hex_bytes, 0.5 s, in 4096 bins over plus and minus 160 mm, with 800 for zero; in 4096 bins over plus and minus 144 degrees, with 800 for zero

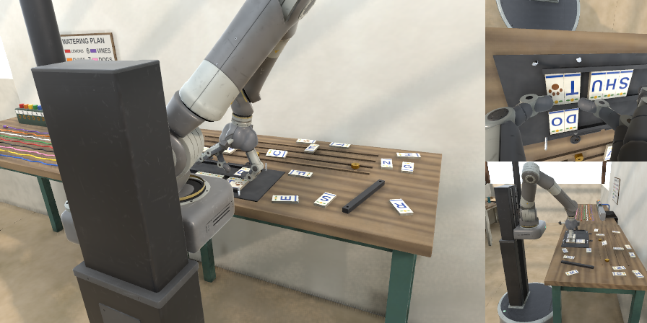R -54 483 1069, -17 98 11, -84 -20 51, 41, tips 0 -34 158, 30 124 157, 0 30 160, -30 125 157. Base. Camera 1382, -2 38 92, 100 6 0

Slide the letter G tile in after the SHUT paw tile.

521C7380381E7B598BBC7800800800800800800800800800800800800800800800
